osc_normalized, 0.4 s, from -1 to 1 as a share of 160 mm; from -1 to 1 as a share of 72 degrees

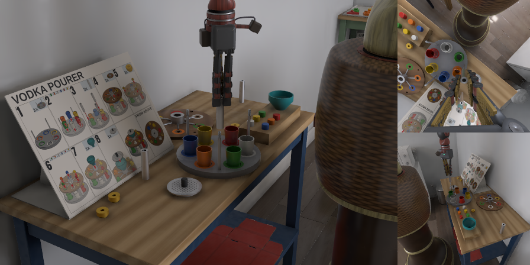R 417 113 1037, 0 -1 -100, -53 85 0, 17. Camera 37 1176 1448, 35 -84 -41, -93 -38 -1

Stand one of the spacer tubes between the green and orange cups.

[0.004, 0.012, -0.061, 0.000, 0.000, 0.000, 0.80]
